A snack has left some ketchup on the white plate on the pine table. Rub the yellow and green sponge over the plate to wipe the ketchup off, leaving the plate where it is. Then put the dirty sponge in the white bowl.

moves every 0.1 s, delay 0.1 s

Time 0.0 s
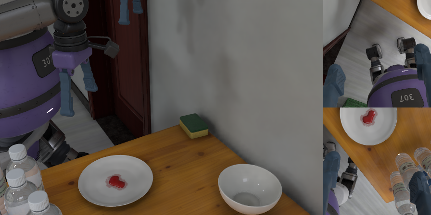C531 R452596416500600500474500403100e388552369 L475572495500600500474500403100e461514574

hold
R500501500
R500505500e500505500 L500499500e499503500
R500509500e500510500 Le498506500
R500513500e500513500 Le496509499
R500515500e500515500 Le496511499
R500517500e500517500 Le496512499
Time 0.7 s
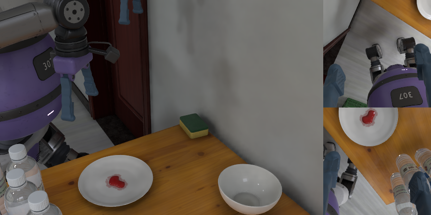C531 R452600416500600500474500403100e388556369 L475572495500600500474500403100e460516574

R500518500e500518500 Le495512498
R500518500e500518500 Le495513498
R500516500e500517500 Le496512498
R500513500e500514500 L500500500e497510498
R500510500e500510500 Le498507499
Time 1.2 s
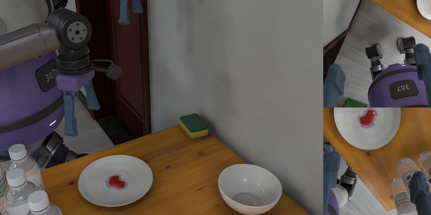C531 R452610416500600500474500403100e388566369 L475572495500600500474500403100e458523573

R500506500e500506500 L500501500
hold
hold
hold
hold
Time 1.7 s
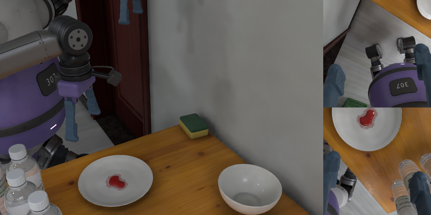C531 R452613416500600500474500403100e388569369 L475572495500600500474500403100e457525573

R510504506500502500500
R521509514500505499500
R533513521500507498500
R540516526501508498500
R543517528501509498500
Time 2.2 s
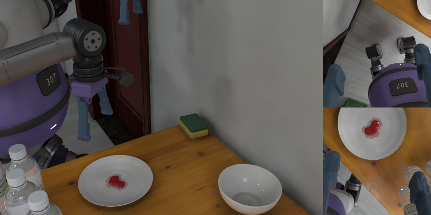C531 R461616422501600500468501405100e397569373 L475572495500600500474500403100e457525573

R545517529501510497500
R545517529501510496500
R544518529500510497500e536504531
R544518529500510497500e536504535
R544517530501509496500
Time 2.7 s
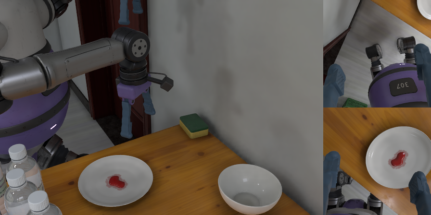C531 R485626437505600501451503413100e419572388 L475572495500600500474500403100e457525573

R541518532500510496500
R537518535498511494500
R531518539494513490500
R527517541490514485500
R523517544487515483500
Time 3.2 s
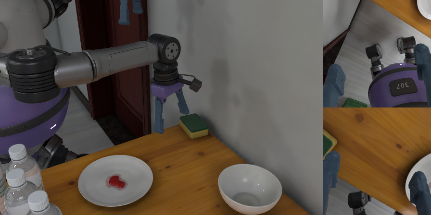C531 R506636456513599495435505425100e435576410 L475572495500600500474500403100e457525573

R520517546487515484492
R521518545489515485500
R522519541491513487483
R519516532494510491500
R515512522497506494500
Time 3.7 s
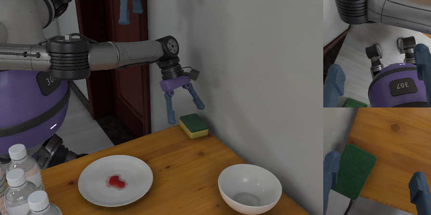C531 R518646480534589468418511443100e443581442 L475572495500600500474500403100e457525573

R509506511499503496500
hold
hold
hold
hold
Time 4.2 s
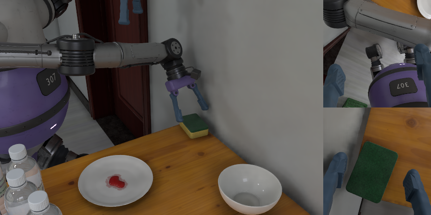C531 R522649486536586464416514448083e443585454 L475572495500600500474500403100e457525573

hold
R501507501500500500495
R503515503500500500494
R503518503
R502516502
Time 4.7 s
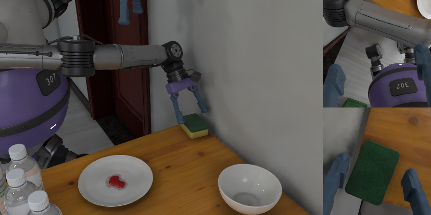C531 R522652486536586464416514448077e443587456 L475572495500600500474500403100e457525573

R501515500
R501513500
R500508499
hold
R500500500
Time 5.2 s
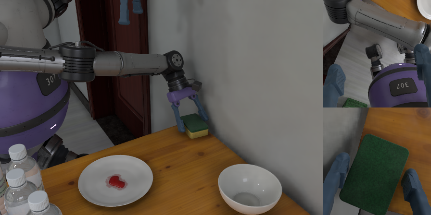C531 R523660487537586463416514448077e441591460 L475572495500600500474500403100e457525573

R500500501500500500467
hold
hold
hold
R500500500500500500497
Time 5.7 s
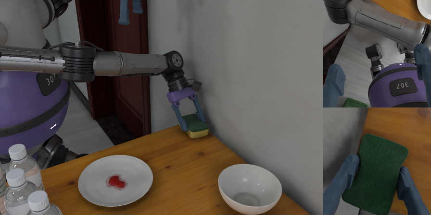C531 R523660487537586463416514448045e441591460 L475572495500600500474500403100e457525573

hold
hold
hold
R496491497
R490480493
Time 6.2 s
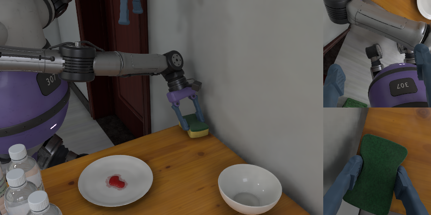C531 R523659487537586463416514448044e441591460 L475572495500600500474500403100e457525573

R481474483500504500500
R472475473500508501500
R468484464500512501500
R466494460500515500500
R465498458500516500500
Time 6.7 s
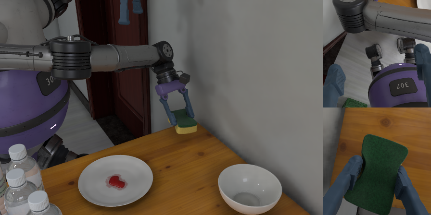C531 R511648476533586460411514457044e443580439 L475572495500600500474500403100e457525573

R465499458500516501500
R465499458500516501500
R464500458500515501500
R464500458500512501500
R465500458500510501500
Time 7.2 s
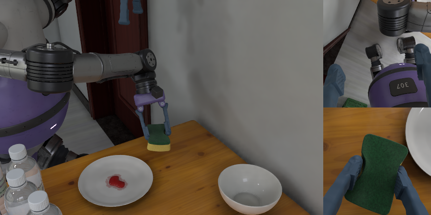C531 R492648453521586453402515484044e437577416 L475572495500600500474500403100e457525573

R465499458499510501500
R465499458499510501500
R466502459500509501500
R468505463500509501500
R478512475
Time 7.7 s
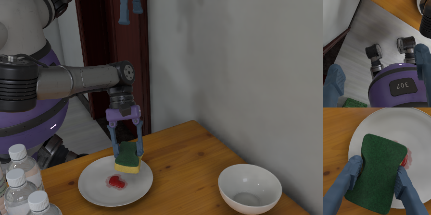C531 R473648430512586450401514501044e425575394 L475572495500600500474500403100e457525573

R490517488
R497513496499501500500
hold
hold
hold
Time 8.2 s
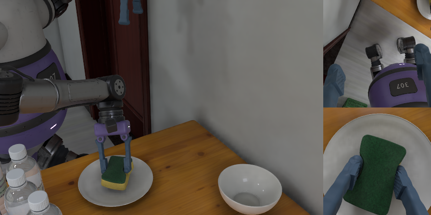C531 R467653423509586449401514507044e420578389 L475572495500600500474500403100e457525573

hold
R500505500
R500509500
R500508500
R500504500
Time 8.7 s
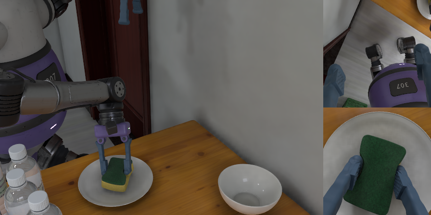C531 R467655423509586449401514507044e421579389 L475572495500600500474500403100e457525573

R500502501
R501501502
R501501501
R500500498
R499500496
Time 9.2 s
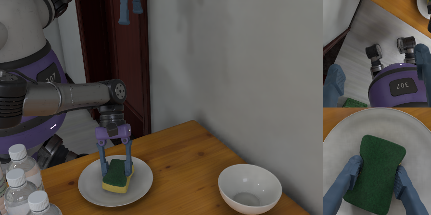C531 R467657424509586449401514507044e421579390 L475572495500600500474500403100e457525573

R499501496
R500501499
R500501503
R501501506
R501501506
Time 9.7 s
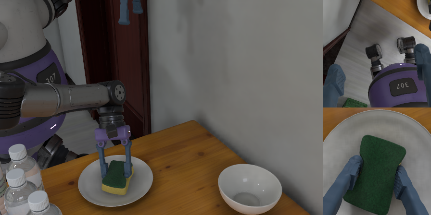C531 R467657423509586449401514507044e421580390 L475572495500600500474500403100e457525573

R500501501
R499501496
R498501492
R499501492
R500501498
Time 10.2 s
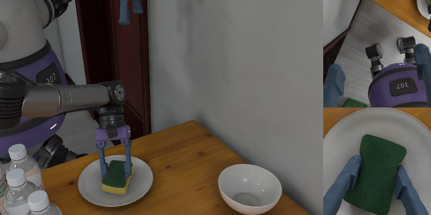C531 R467658423509586449401514507044e420580389 L475572495500600500474500403100e457525573

R501502506
R502503510
R502503509
R500502501
R498500495
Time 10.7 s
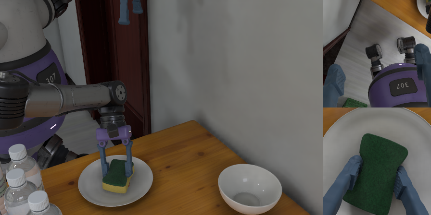C531 R468658425509585449401515507044e422580391 L475572495500600500474500403100e457525573

R498494494
R501489495
R512491497
R521497498
R517505498
